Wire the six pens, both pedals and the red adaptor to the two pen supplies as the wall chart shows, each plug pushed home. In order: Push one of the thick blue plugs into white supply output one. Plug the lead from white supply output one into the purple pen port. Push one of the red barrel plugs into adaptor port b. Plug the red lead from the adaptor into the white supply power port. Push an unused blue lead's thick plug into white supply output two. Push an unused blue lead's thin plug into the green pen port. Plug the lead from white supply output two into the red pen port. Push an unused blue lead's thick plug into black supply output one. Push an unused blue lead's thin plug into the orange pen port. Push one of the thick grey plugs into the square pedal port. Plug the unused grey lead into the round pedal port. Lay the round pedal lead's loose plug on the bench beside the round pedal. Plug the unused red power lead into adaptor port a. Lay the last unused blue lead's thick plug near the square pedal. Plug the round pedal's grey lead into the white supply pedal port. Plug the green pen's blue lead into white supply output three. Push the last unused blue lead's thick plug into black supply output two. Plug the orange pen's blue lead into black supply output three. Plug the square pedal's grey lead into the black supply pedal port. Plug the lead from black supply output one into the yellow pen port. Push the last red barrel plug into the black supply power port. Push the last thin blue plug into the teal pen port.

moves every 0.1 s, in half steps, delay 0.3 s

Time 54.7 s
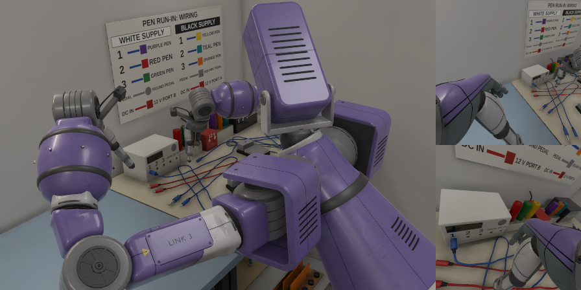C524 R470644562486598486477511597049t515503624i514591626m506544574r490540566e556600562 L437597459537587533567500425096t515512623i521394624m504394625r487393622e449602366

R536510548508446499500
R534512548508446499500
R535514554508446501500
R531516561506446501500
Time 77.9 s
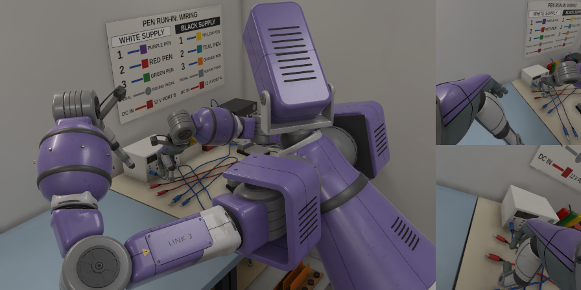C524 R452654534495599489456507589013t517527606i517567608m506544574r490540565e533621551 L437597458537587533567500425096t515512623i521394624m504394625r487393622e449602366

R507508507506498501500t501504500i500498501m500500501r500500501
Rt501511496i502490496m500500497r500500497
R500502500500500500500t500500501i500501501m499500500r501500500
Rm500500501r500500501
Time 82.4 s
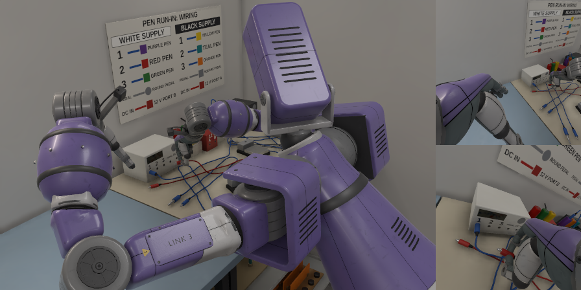C524 R467648555492600498473500596000t517537605i519556607m507545562r490542556e547618559 L437597458537587533567500425096t515512623i521394624m504394625r487393622e449602366

R570502582500548500500e550474514
R566510581500546500500
R566518583500546500500
R566526583500546500500
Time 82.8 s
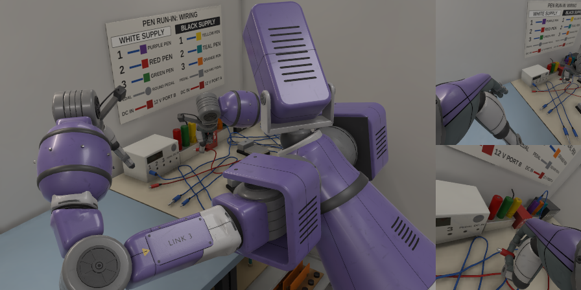C524 R482646572491600500506500600000t517537605i519556607m507545562r490542556e558612562 L437597458537587533567500425096t515512623i521394624m504394625r487393622e449602366

R562530583500544500500
R556532584500540500500e522504501
R550534587500538500500e512502501
R543538590502536500500e500504500
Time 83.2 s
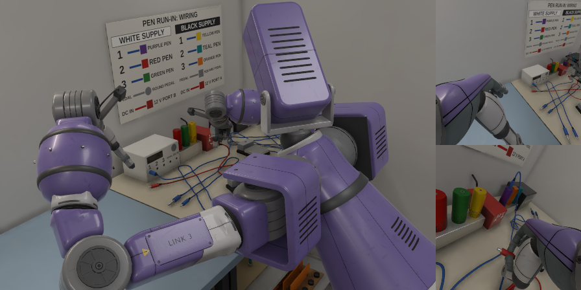C524 R496651590491600503538501592000t517537605i519556607m507545562r490542556e565614563 L437597458537587533567500425096t515512623i521394624m504394625r487393622e449602366

R519538578502530500500e477510497
R489532562502522500500
R467522544502512500500
R463514530502504500500
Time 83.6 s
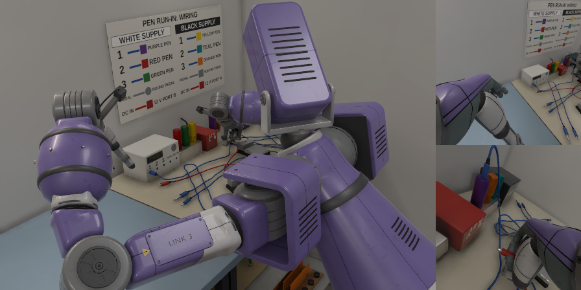C524 R504659608492600505560501580000t517537605i519556607m507545562r490542556e565615563 L438597459537587533567500425096t515512623i521394624m504394625r487393622e449602366

R472506519t503518489r500501499
R485500508
hold
hold
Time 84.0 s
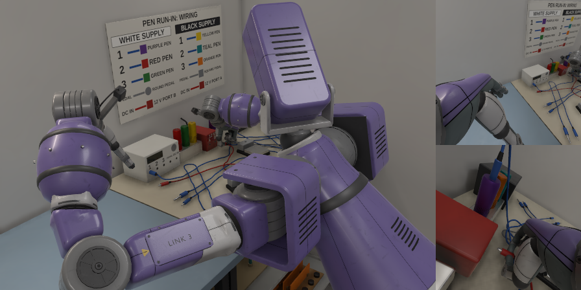C524 R498662615493600505565501576000t517537605i519556607m507545562r490543556e554616561 L437597458537587533567500425096t515512623i521394624m504394625r487393622e449602366

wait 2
R496500502
R494500503
R494498503
R494498503
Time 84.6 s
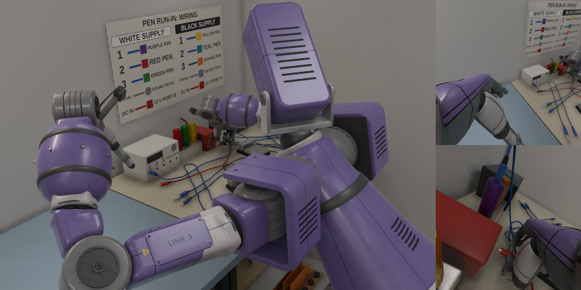C524 R498662615493600506565500576000t518537605i519556607m507545562r490543555e553616561 L437597459537587533567500425096t515512623i521394624m504394625r487393622e449602366

R493498505
R493500507
R491500507
R491500507
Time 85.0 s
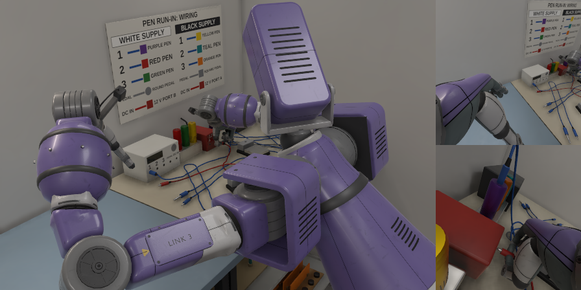C524 R496662616492600506565501576000t518537605i519556607m507545562r490543555e551615560 L437597458537587533567500425096t515512623i521394624m504394625r487393622e449602366

hold
Rt503518490i504480485
hold
hold
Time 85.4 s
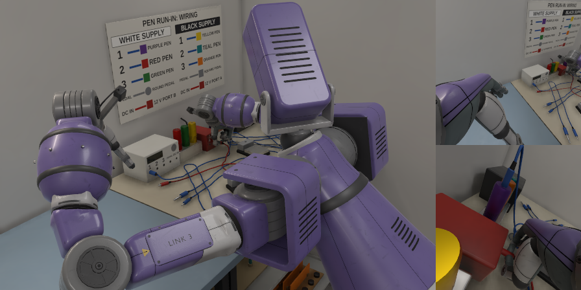C524 R495662617493600506565500576000t517537605i519556607m507545562r490543555e549615560 L438597458537587533567500425096t515512623i521394624m504394625r487393622e449602366

R496502500
R494502501
R492502503
R489502505
